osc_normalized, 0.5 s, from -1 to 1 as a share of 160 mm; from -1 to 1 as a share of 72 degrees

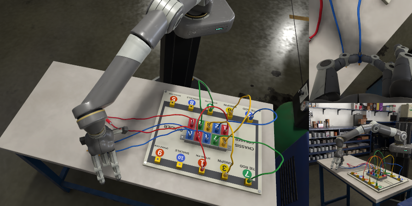R 602 -515 50, 5 0 -100, 100 4 5, 5, tips 0 -17 158, 30 102 173, 0 11 160, -30 101 173. Base. Camera 986 -405 919, -55 12 -83, 22 98 0

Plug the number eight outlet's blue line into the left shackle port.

[-0.041, 0.193, 0.552, 0.130, -0.013, -0.139, 1.00, 0.000, 0.009, -0.006, 0.000, 0.007, -0.008, 0.000, -0.019, -0.012, 0.000, 0.000, 0.000, 0.000, 0.000, 0.000]
